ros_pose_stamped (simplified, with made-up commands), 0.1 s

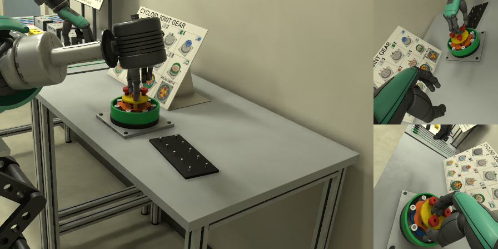R 473 -47 963, 0 -1 -100, 38 92 -1, 34, tips 15 22 125, 24 71 126, 6 72 126, -10 41 66, -21 39 59. L 431 262 1022, 0 0 -100, -74 67 0, 36, tips 15 -21 125, 24 -72 126, 6 -72 125, -10 -40 66, -21 -39 59. Base. Camera -217 -1182 1469, 56 71 -41, 80 -59 7
right_pose: {position: {x: 0.4732, y: -0.0468, z: 0.9631}, orientation: {x: 0.196, y: 0.981, z: -0.006, w: 0.000}}
right_gripper: {position: 0.0339}
right_thumb: {thumb_x: 0.0152, thumb_y: 0.0223, thumb_z: 0.1250}
right_index: {index_x: 0.0240, index_y: 0.0709, index_z: 0.1255}
right_middle: {middle_x: 0.0062, middle_y: 0.0715, middle_z: 0.1259}
right_ring: {ring_x: -0.0099, ring_y: 0.0407, ring_z: 0.0658}
right_little: {little_x: -0.0215, little_y: 0.0392, little_z: 0.0594}
left_pose: {position: {x: 0.4310, y: 0.2623, z: 1.0224}, orientation: {x: -0.405, y: 0.914, z: -0.002, w: 0.000}}
left_gripper: {position: 0.0360}
left_thumb: {thumb_x: 0.0153, thumb_y: -0.0213, thumb_z: 0.1245}
left_index: {index_x: 0.0240, index_y: -0.0725, index_z: 0.1255}
left_middle: {middle_x: 0.0061, middle_y: -0.0723, middle_z: 0.1247}
left_ring: {ring_x: -0.0098, ring_y: -0.0403, ring_z: 0.0658}
left_little: {little_x: -0.0215, little_y: -0.0387, little_z: 0.0591}
base: {forward: 0.0000, left: 0.0000, turn_left: 0.000}

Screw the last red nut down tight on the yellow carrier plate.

right_pose: {position: {x: 0.4739, y: -0.0476, z: 0.9630}, orientation: {x: -0.009, y: 1.000, z: -0.004, w: -0.002}}
right_gripper: {position: 0.0343}
right_thumb: {thumb_x: 0.0151, thumb_y: 0.0224, thumb_z: 0.1249}
right_middle: {middle_x: 0.0062, middle_y: 0.0718, middle_z: 0.1259}
right_little: {little_x: -0.0209, little_y: 0.0388, little_z: 0.0597}
left_pose: {position: {x: 0.4311, y: 0.2625, z: 1.0224}, orientation: {x: -0.405, y: 0.914, z: -0.002, w: 0.000}}
left_gripper: {position: 0.0364}
left_thumb: {thumb_x: 0.0149, thumb_y: -0.0216, thumb_z: 0.1244}
left_index: {index_x: 0.0240, index_y: -0.0724, index_z: 0.1255}
left_ring: {ring_x: -0.0098, ring_y: -0.0403, ring_z: 0.0659}
left_little: {little_x: -0.0212, little_y: -0.0388, little_z: 0.0592}
